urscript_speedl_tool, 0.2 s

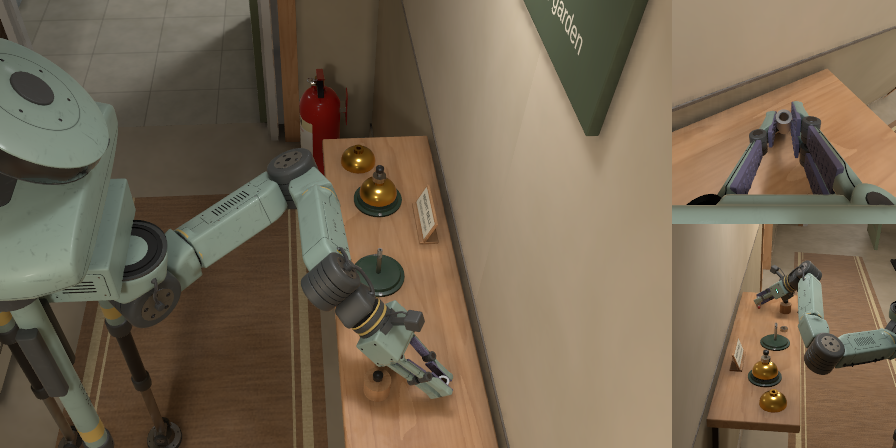R 174 1009 586, 71 62 -33, -42 0 -91, 18. Camera 1049, 1 74 68, 100 -1 0

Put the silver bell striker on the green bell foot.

speedl(in_tool([0.012, -0.075, -0.106, 0.10, 0.00, -0.08]), a=5)
rq_move(255)
